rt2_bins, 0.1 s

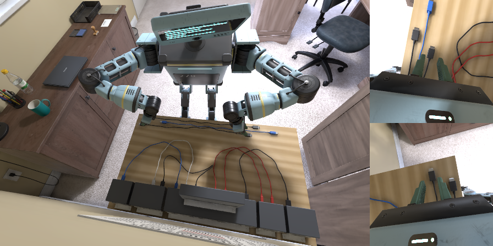R 345 -304 56, -4 -50 -87, -100 6 1, 31. L 384 282 56, 4 50 -86, 100 -8 0, 31. Base. Camera 849 62 932, -49 -12 -86, -9 99 -8

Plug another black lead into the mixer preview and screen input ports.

0 127 125 125 127 126 126 198 128 131 124 128 128 126 184 128 128 128
